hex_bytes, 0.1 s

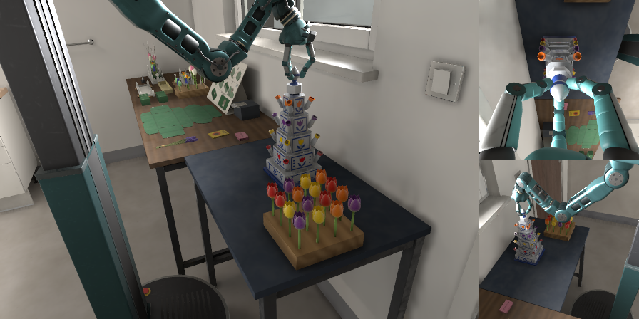R 161 233 1020, 0 100 0, -99 0 16, 26, tips 0 -21 152, 19 11 152, -18 10 152. Base. Camera 608, -3 46 89, 100 7 0

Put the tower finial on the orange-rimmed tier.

80080281C800800800ECB800800800800800800800800800800800800
